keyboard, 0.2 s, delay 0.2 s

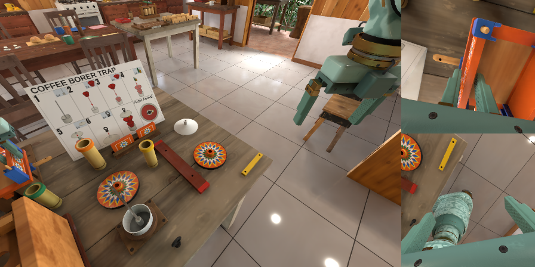R 269 220 265, 1 100 1, 100 -1 0, 110. L -587 409 303, 0 100 0, -71 0 -70, 22. Base. Head 0 45. Camera 548, 0 71 71, 100 0 0

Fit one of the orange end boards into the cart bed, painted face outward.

L> d6 r27 w4 q2
